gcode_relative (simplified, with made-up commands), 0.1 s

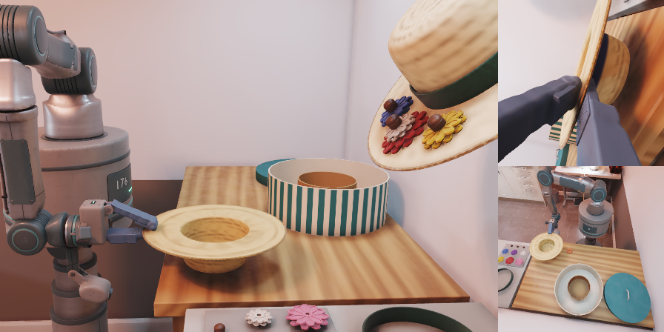R 387 -321 92, 97 26 -1, -1 0 -100, 2. Base. Camera 734 -1193 467, -17 95 -25, 98 18 1

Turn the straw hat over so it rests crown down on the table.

G91 G1 X-0.2 Y0.0 Z-1.7 A0.3 B0.1 C0.1 S0.0
